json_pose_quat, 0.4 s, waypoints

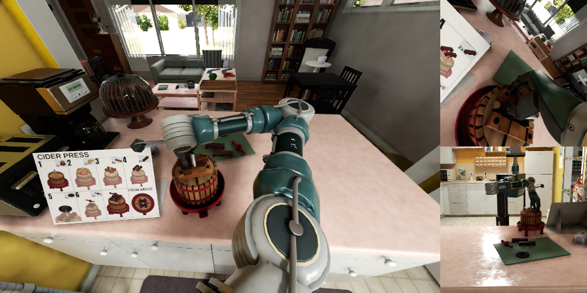R 387 -340 196, -2 -4 -100, 69 -72 2, 28, tips 15 25 124, 24 68 125, 7 68 125, -10 42 58, -22 40 52. Base. Head -61 41. Camera 93 -79 591, 37 -65 -66, -87 -49 0
{"arm": {"position": [0.387, -0.340, 0.196], "rotation": [0.015, 0.928, 0.373, -0.016], "gripper": 0.028, "thumb": [0.015, 0.025, 0.124], "index": [0.024, 0.068, 0.125], "middle": [0.007, 0.068, 0.125], "ring": [-0.010, 0.042, 0.058], "little": [-0.022, 0.040, 0.052]}, "base": [0.000, 0.000, 0.000], "head": [-1.059, 0.723]}

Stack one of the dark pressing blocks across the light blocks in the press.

{"arm": {"position": [0.385, -0.351, 0.266], "rotation": [0.015, 0.929, 0.368, -0.016], "gripper": 0.033, "thumb": [0.015, 0.023, 0.124], "index": [0.023, 0.071, 0.125], "middle": [0.006, 0.071, 0.125], "ring": [-0.010, 0.041, 0.062], "little": [-0.022, 0.040, 0.057]}}
